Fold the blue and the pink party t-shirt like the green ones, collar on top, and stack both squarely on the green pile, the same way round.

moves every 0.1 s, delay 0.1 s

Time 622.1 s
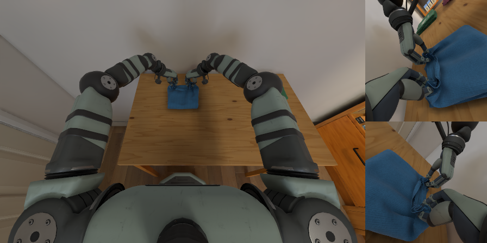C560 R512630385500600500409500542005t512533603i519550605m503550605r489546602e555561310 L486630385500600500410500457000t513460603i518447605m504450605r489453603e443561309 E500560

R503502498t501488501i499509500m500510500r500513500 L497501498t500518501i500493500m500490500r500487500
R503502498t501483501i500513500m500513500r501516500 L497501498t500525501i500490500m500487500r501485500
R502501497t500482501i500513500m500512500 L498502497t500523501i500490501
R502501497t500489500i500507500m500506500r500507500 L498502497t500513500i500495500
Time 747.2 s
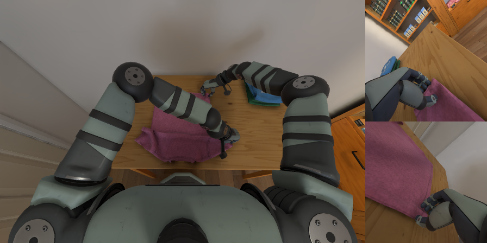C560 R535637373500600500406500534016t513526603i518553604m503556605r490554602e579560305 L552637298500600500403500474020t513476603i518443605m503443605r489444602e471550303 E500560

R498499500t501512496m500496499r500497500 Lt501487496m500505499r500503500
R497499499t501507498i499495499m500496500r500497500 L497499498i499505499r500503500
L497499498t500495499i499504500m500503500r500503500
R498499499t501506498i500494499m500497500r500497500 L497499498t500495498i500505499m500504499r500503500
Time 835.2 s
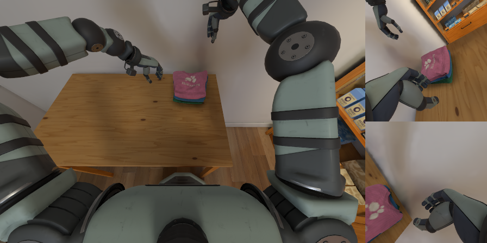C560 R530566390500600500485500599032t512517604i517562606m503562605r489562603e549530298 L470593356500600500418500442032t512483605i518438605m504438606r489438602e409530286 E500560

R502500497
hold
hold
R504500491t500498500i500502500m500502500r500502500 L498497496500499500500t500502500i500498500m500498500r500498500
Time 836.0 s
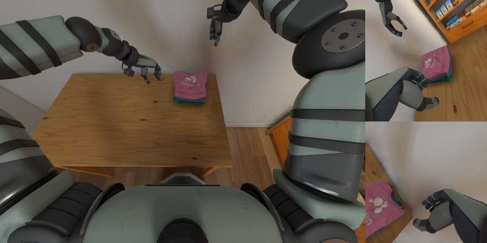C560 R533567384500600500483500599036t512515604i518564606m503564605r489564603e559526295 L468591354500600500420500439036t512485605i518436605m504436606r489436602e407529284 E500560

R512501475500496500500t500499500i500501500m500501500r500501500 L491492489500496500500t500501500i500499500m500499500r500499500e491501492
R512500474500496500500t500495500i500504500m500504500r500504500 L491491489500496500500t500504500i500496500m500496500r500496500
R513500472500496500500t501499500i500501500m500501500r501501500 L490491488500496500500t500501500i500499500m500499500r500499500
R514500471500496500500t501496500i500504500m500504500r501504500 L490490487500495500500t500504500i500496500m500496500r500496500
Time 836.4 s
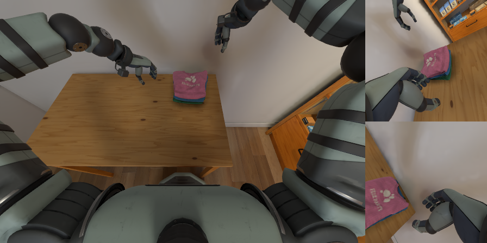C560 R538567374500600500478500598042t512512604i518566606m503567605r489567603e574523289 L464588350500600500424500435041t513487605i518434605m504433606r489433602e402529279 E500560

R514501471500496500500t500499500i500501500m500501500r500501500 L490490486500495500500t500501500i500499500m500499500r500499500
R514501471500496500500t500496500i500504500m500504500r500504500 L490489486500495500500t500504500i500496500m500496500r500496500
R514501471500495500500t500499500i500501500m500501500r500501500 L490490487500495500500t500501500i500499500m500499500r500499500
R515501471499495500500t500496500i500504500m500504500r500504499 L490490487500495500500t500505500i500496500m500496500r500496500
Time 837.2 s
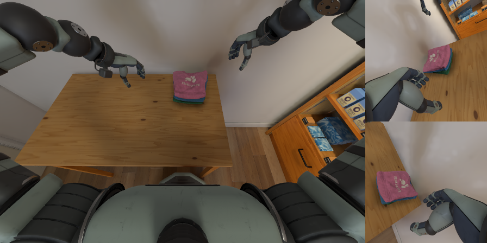C560 R550569350500600500466500594054t513506604i518572606m503572605r490573602e599525273 L455580340500600500435500424054t512494605i518428605m504428606r489427602e395527267 E500560

R512501475500496500500t500499500i500502500m500502500r500501500 L491492488500495500500t500502500i500498500m500498500r500498500
R511501476499497500500t500495500i500505500m500505500r500505500 L491492489500496500500t500505500i500495500m500495500r500495500
R510500478499497500500t500498500i500502500m500502500r500502500 L492492490500496500500t500502500i500498500m500498500r500498500
R509500480500497500500t500495500i500504500m500504500r500504500 L493493491500497500500t500505500i500495500m500495500r500495500
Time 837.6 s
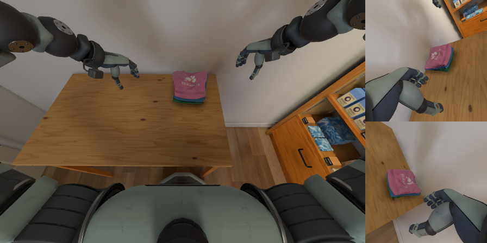C560 R555569340500600500460500592061t512503604i518576606m503576605r490576602e607528266 L451576335500600500440500420061t512498605i518424605m503424606r489424602e392527262 E500560

R509501482500498500500t500493500i500506500m500506500r500506500 L494494492500497500500t500507500i500493500m500493500r500493500
R505500489500499500500t500491499i500509499m500509500r500508500 L496496494t500509499i500490499m500490499r500490500
Rt500491499i500509498m500510500r500510500 Lt501508499i500492499m500491500r500491500
Rr500506500 Lm500494500
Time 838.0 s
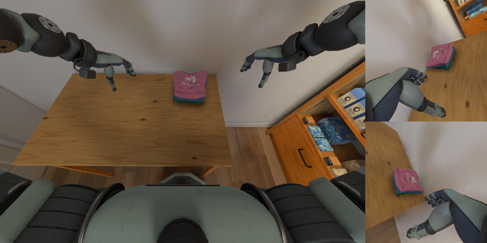C560 R558569333499600500458499591076t512495604i518584606m503583605r489583602e611531261 L448574332500600500443500418078t512506605i518415605m503416606r489415602e390527259 E500560

Rr500504500
Ri500501500 Lt500501500
R501499498
L501498499
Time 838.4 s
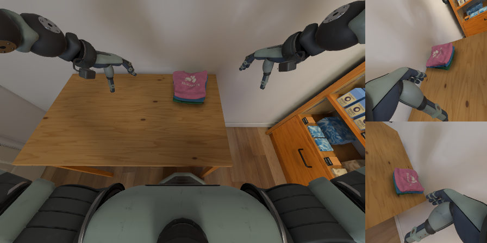C560 R558569333500600500457500591081t512489603i518590604m503590605r489590602e611531261 L448574332500600500443500418081t513510603i518412604m503410606r489410602e390527259 E500560

hold
L501499499
hold
hold
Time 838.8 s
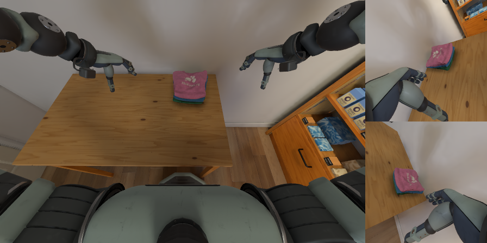C560 R558569333500600500457500591081t512489603i518589604m503590605r489590602e611531261 L448574332500600500443500418081t513511603i518412604m503410606r489410602e390527259 E500560

hold
hold
hold
hold
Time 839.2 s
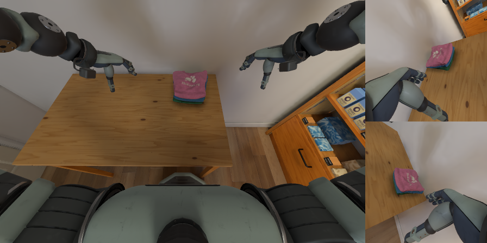C560 R558569333500600500457500591081t512489603i518589604m503590605r489590602e611531261 L448574332500600500443500418081t513511603i518412604m503410606r489410602e390527259 E500560

hold
hold
hold
hold
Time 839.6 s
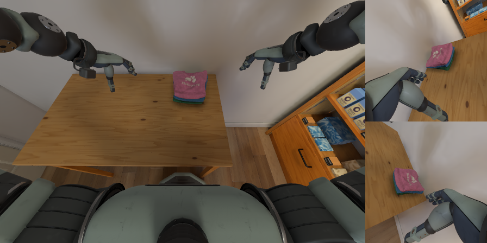C560 R558569333500600500457500591081t512489603i518589604m503590605r489590602e611531261 L448574332500600500443500418081t513511603i518412604m503410606r489410602e390527259 E500560

done
